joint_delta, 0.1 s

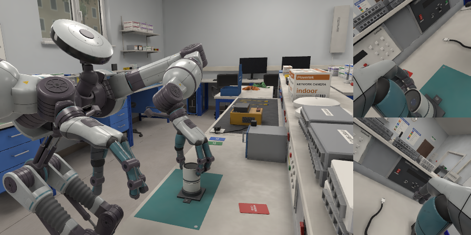R joints 65 114 -28 139 49 -54 77, 585 -483 194, 28 -16 -95, 91 -28 31, 119, tips 21 -14 152, 30 130 154, 6 130 154. L joints 148 21 -109 119 64 -64 88, 648 -129 99, 0 -1 -100, -94 33 0, 49, tips 22 -23 153, 34 -93 155, 9 -92 154. Torso joints 286. Base. Camera 877 -919 458, -32 92 -22, 94 33 -2

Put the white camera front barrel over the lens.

R499500501500501499499500t500500500i500500500m500500500 L486545500486545641254485t502482497i499509499m500508498 B500500500
